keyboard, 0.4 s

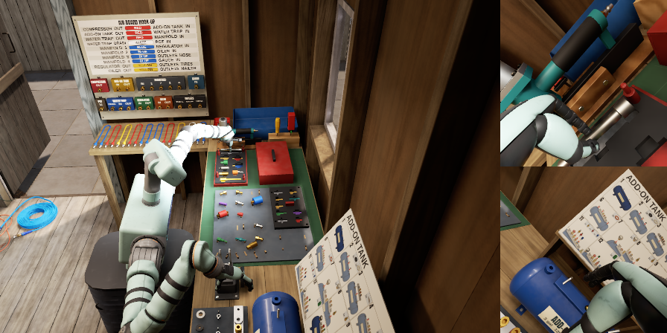R -73 999 710, 0 100 0, 100 0 5, 81, tips 13 -10 103, 18 89 104, 3 90 105. L -150 1309 1917, 0 100 0, 3 0 -100, 2, tips 13 -28 104, 13 -48 106, 5 -38 53. Base. Camera 1359, -1 60 80, 100 2 0

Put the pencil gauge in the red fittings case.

L> a2 f9 q1 l2 x1
